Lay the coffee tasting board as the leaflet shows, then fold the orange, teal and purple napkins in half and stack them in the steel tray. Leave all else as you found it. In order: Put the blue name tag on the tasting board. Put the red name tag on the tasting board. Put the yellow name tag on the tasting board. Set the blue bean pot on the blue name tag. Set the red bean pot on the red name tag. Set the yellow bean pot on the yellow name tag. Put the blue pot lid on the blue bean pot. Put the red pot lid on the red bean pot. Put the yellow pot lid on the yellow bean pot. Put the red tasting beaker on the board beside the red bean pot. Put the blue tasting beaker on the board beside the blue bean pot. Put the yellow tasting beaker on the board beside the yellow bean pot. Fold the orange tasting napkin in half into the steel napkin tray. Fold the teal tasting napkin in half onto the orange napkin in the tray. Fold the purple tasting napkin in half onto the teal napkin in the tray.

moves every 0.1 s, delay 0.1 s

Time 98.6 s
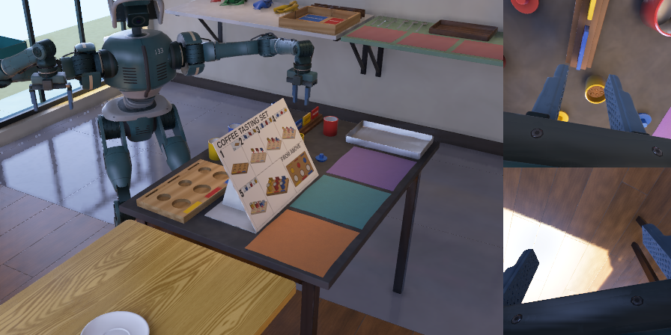C528 R321698743499600500599501514110e263677775 L546713795500600500585500447040e515675862

L498522501
L497528502
L496534502
L497536502
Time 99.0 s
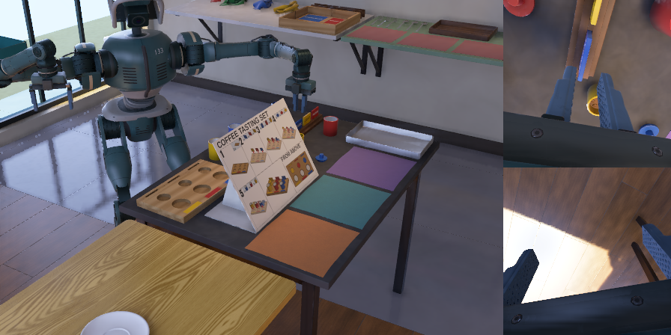C528 R321698743499600500599501514110e264677775 L545722796500600500585500447024e515677864

L499532501
L500525500
L500518500
L500512500
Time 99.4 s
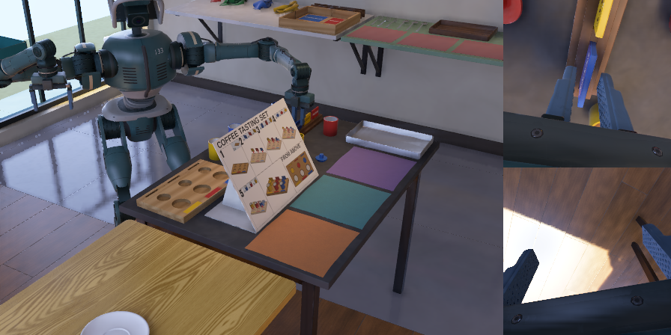C528 R321698743499600500599501514110e264677775 L544736796500600500585500447024e515680866

L500506500
L500502500
hold
hold
L500500500500499499495
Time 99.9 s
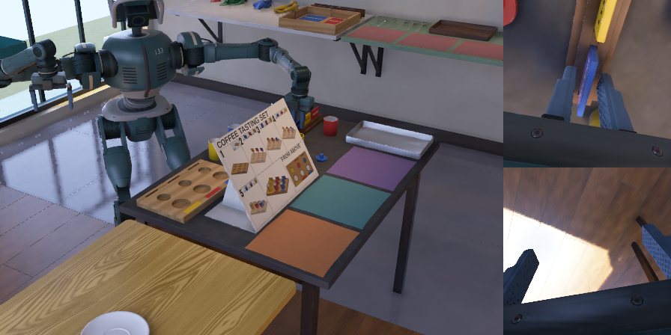C528 R321698743499600500599501514110e264677775 L544739796500600500585500447024e515681866

hold
L500500500500500500500
L500500500500500500495
L500500500500500500500
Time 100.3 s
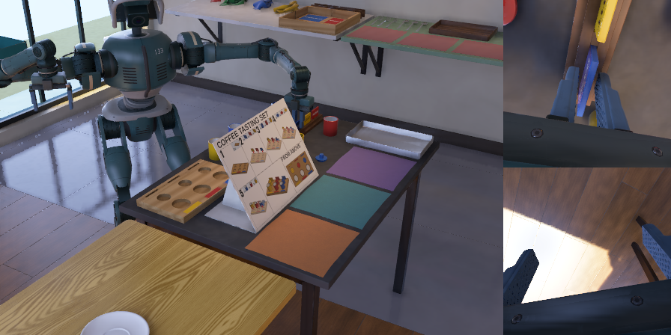C528 R321698743499600500599501514110e264677775 L544739796501600500585500448019e515681866

L500499500500500500496
hold
L500500500500500500497
hold
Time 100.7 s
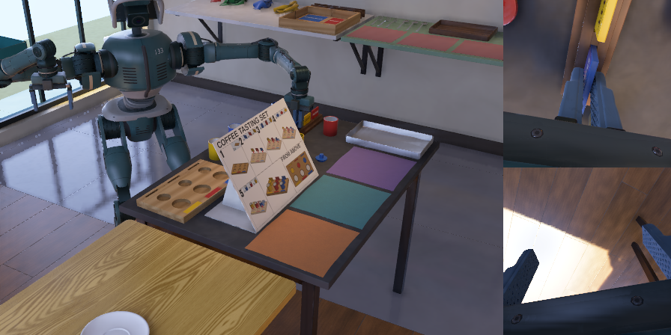C528 R321698743499600500599501514110e264677775 L544739796501600500585500448006e515681866

L500500500500500500497
hold
hold
L500493500500500500505
